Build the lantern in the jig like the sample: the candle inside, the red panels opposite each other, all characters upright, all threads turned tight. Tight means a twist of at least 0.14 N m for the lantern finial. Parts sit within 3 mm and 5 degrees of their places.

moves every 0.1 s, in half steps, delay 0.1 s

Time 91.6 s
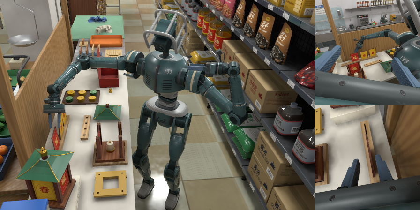C532 R363743564508577437401499486034e386688669 L544647576403507521522532592110e619715566

hold
R501514494
R501526486
R501534484
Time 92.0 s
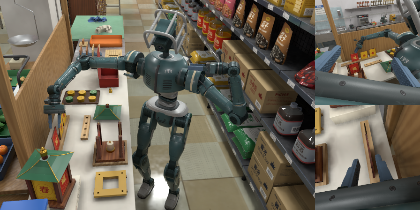C532 R363745564508577437401499486034e386689668 L544647576403507521522532592110e619715566

R501534484
R503532486
R502526490
R501514494
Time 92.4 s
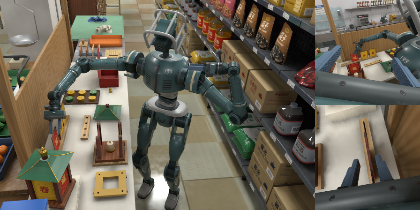C532 R364752560508577437401499486034e387691664 L544647576403507521522532592110e619715566

hold
hold
R500500500500500500466
hold
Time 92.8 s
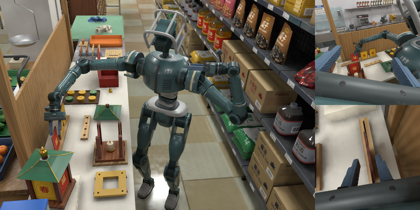C532 R364753560508577437401499486034e387692663 L544647576403507521522532592110e619715566

hold
hold
hold
hold
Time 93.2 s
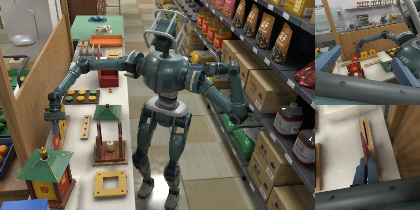C532 R364753560508577437401499486004e387692663 L544647576403507521522532592110e619715566

R500496500
R500482500e500486502
R502468500
R512458500
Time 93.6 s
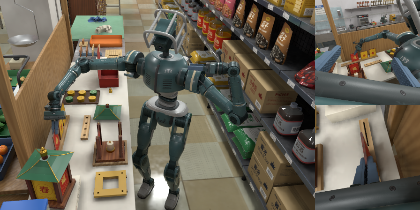C532 R364751560508577437401499486003e387691663 L544647576403507521522532592110e619715566

R527452499
R551444498
R571440500
R584438500
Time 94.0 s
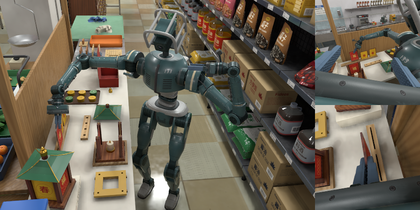C532 R372740560508577437401499487003e386686666 L544647576403507521522532592110e619715566

R586436498
R584436498
R584436498
R586436500e503474496
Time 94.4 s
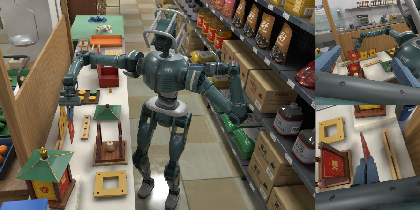C532 R390725560507577437401498487003e387682670 L544647576403507521522532592110e619715566

R586436500500498498500e503470493
R586436498e503472484
R586436498e504472478
R584438498e507466475
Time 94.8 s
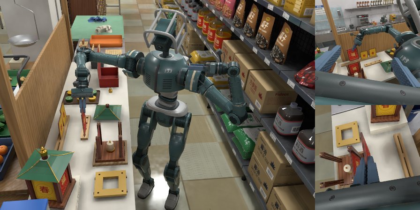C532 R409711560508577437401499486003e387676669 L544647576403507521522532592110e619715566

R586438498
R590442499
R592454499
R596478498
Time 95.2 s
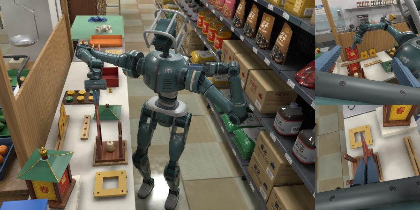C532 R428698559508577436401499487003e389668662 L544647576403507521522532592110e619715566

R602500499e520464449
R598518499e522466447
R586526498
R555530498
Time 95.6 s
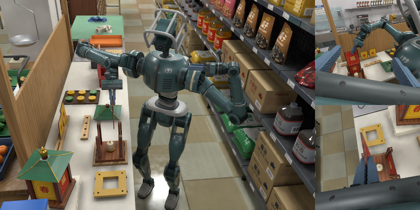C532 R450699559507577436401498487003e393660651 L544647576403507521522532592110e619715566

R528530501
R510518502
R502506500
hold
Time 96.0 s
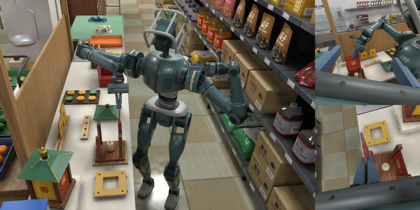C532 R455704559508576436401499486003e395660646 L544647576403507521522532592110e619715566

R498500500
hold
hold
R500502500
R498506500
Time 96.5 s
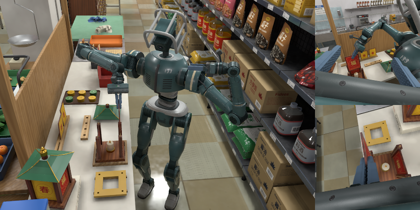C532 R455704559508576436401499486003e395660646 L544647576403507521522532592110e619715566

R498510500
R498512500
R498512500
R498512500
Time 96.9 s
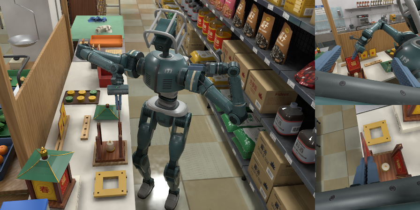C532 R455706559508576436401499486003e395661645 L544647576403507521522532592110e619715566

R500510500
R500510500
R500510500
R500512502
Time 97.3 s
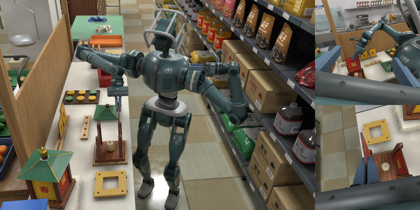C532 R455708559508577436401499486003e394662645 L544647576403507521522532592110e619715566

hold
R500504500
hold
hold
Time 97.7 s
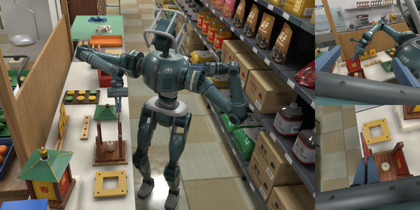C532 R455710559508576436401499486003e394663645 L544647576403507521522532592110e619715566

R500514500
R502532500
R502550500500500502500e498514489
R500560500
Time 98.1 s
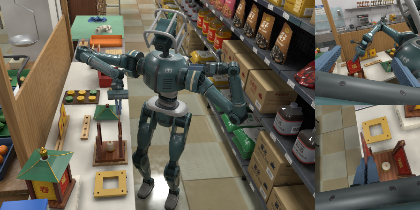C532 R455715559508576436401499486003e394664644 L544647576403507521522532592110e619715566

R500564500
R500564500
R500564500
R502562500e501530484
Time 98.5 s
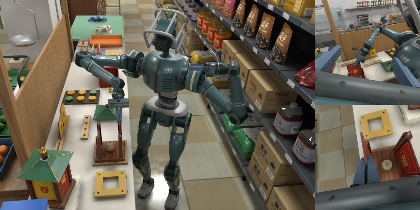C532 R455729559508576436401498486003e393670641 L544647576403507521522532592110e619715566

R502560502e503528484
R500554500e503528486
R500540500
R500528502
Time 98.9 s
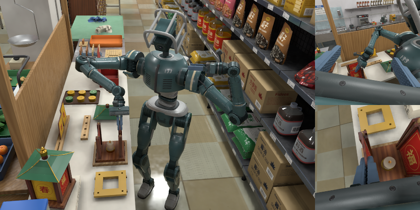C532 R455741559508576436401498486003e393677638 L544647576403507521522532592110e619715566

R500518502
R498514500
R498510500
R500504500
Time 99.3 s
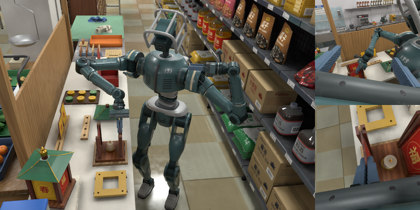C532 R455745559508576436401498486003e393680638 L544647576403507521522532592110e619715566

hold
hold
R500502500500502500517
hold
R500500500500500500500
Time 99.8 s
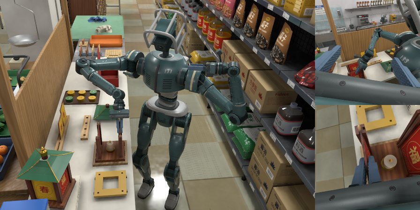C532 R455746559507576436401498487011e393681637 L544647576403507521522532592110e619715566

hold
R501490506
R499476514
R497452518500500500514
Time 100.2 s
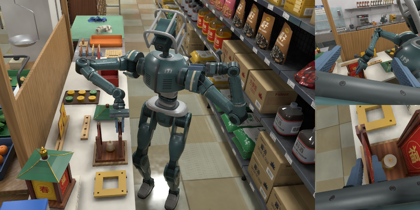C532 R455744560507576436401498487020e393680638 L544647575403507521522532592110e619715566

R497424516e497452528
R478424518e493452548
R446444526e482476580
R416470535500500498500e477504608
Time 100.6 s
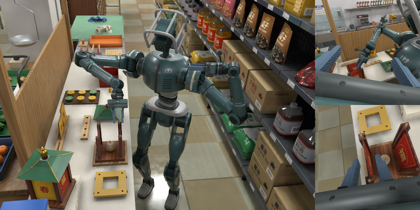C532 R451730564507576436401498487034e391672645 L544647575403507521522532592110e619715566

R403488540e482520617
R403498540
R401500538
R401502540
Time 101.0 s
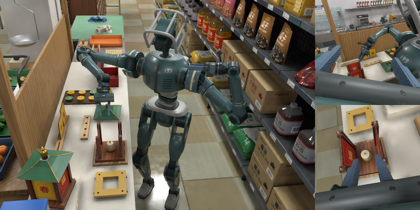C532 R430727573508577436401499487034e387676670 L544647576403507521522532592110e619715566

R399502539
R399500539
R401500540502500500500
R401504540
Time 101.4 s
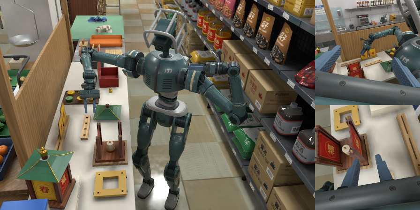C532 R408727582508577436401499487034e390684690 L544647576403507521522532592110e619715566

R401508540
R399514539500500500500
R401520540
R403528540
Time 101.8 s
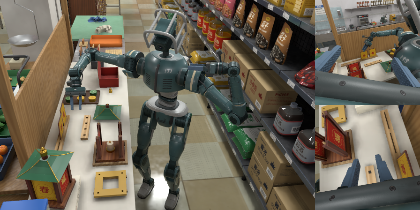C532 R386729591509577437401500487034e393688699 L544647576403507521522532592110e619715566

R405534539
R408540535
R413540530502502500500
R436538516
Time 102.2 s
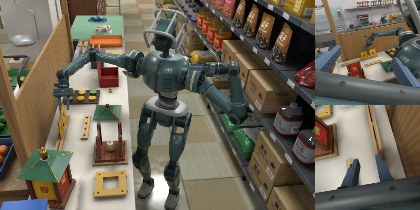C532 R365737599509577437401501487034e394689701 L544647576403507521522532592110e619715566

R468536498
R490526488500500502500
R497512493
hold
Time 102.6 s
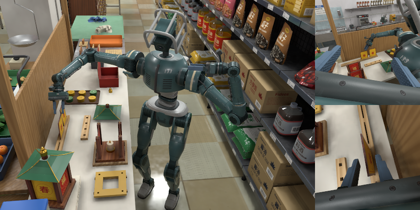C532 R359744599509578438401501487034e392688697 L544647575403507521522532592110e619715566

hold
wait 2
R502510490500500502500
R504520480502498502500
R505528476502498502500
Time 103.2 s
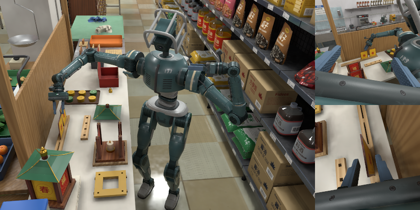C532 R359744598508578437401500487034e392688697 L544647576403507521522532592110e619715566

R502530478502498502500
R501530484
R500524488500500502500
R501512494
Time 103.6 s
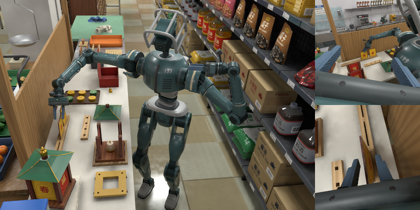C532 R360751593508578439401499485034e390688691 L544647576403507521522532592110e619715566

R500504498
hold
R500500500500500500466
hold
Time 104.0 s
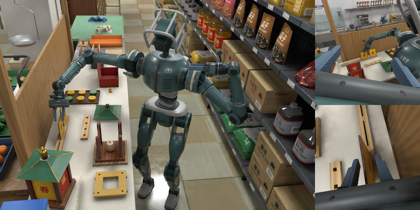C532 R360752593507578438401498485034e390688691 L544647576403507521522532592110e619715566

hold
hold
hold
hold
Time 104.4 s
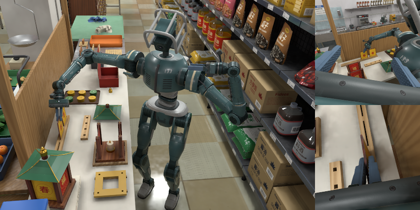C532 R360752593507578438401498485004e390688691 L544647576403507521522532592110e619715566

R500496500
R500484500
R502468498
R509456494500506500500
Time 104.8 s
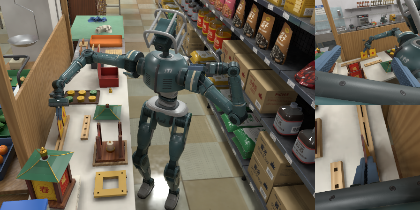C532 R360750593508578438401498485003e390688691 L544647576403507521522532592110e619715566

R521452486500512500500
R540450473498520500500
R556450464498530500500
R563450459500534498500
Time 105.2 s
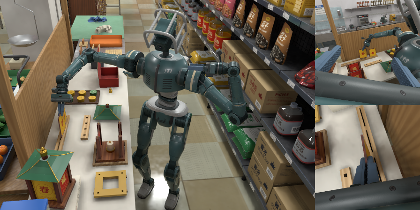C532 R366740588499578437400497498003e391687694 L544647576403507521522532592110e619715566

R563448459500536498500
R563448459500536498500
R563448459498536500500
R565448460498538500500e489464441
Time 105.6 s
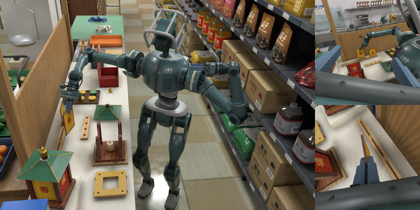C532 R380728579483578440403497524003e390685690 L544647576403507521522532592110e619715566

R563448459500538498500e489454429
R563446459500538498500
R564450462500536500500
R563448461500536500500
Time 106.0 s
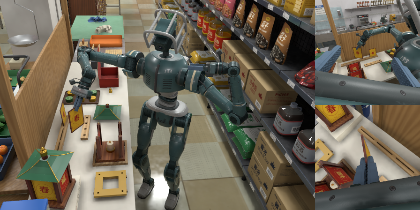C532 R394716570466577446414497550003e388677674 L544647576403507521522532592110e619715566

R564446462500538500500
R564448462500538500500
R564448462500536500500
R564452462500536500500
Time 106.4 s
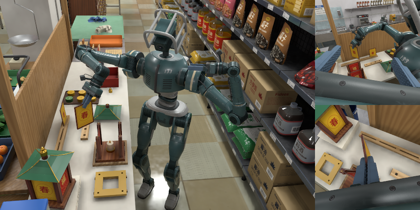C532 R408705562452577457431497572003e392665652 L544647576403507521522532592110e619715566

R566458462498536500500e561450404
R569470460498536500500
R569484460500536500500
R573502459500536500500e588468413
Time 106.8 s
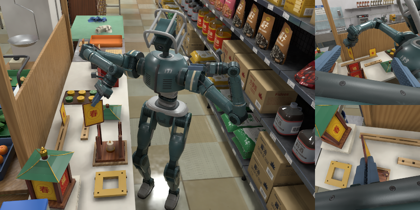C532 R423696554442576472454498589003e404655630 L544647576403507521522532592110e619715566

R573514457500534502500e598466423
R571518459498532502500e603474432
R566524464498530500500e597486441
R543528476500520500500e565500460
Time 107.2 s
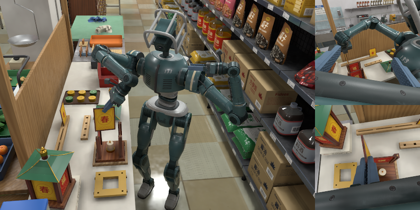C532 R439700545436576487478498598003e425649613 L544647576403507521522532592110e619715566

R521528488500510500500
R505518497
hold
hold
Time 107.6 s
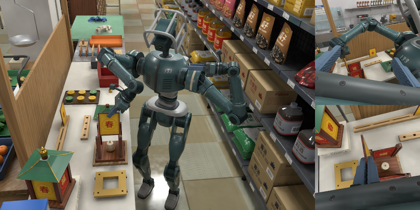C532 R443704542435576492486498599003e435650607 L544647576403507521522532592110e619715566

hold
hold
R498504502
R494508501
R492510500500502498500
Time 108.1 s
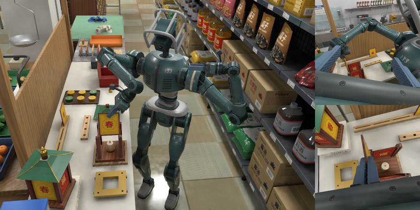C532 R443705543435576492486498599003e434650607 L544647576403507521522532592110e619715566

R494508501
R496510501
R498510502
R498510502
